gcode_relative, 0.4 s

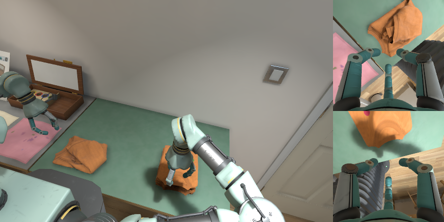R 344 -354 186, 0 0 -100, -71 -70 0, 55, tips 0 -36 147, 31 18 147, -31 18 147. L 426 248 148, -1 -42 -91, 0 -91 42, 43, tips 0 29 147, 25 -15 147, -25 -15 147. Base. Camera -70 -363 819, 76 13 -63, 25 -96 10

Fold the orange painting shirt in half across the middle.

T1 G91 G1 X0.0 Y-0.4 Z-0.1 A0.0 B0.0 C0.0 S55.4
T2 G91 G1 X-0.7 Y-24.3 Z14.9 A8.3 B0.0 C0.0 S43.7
T2 M100 (thumb) 0.0 1.7 0.0
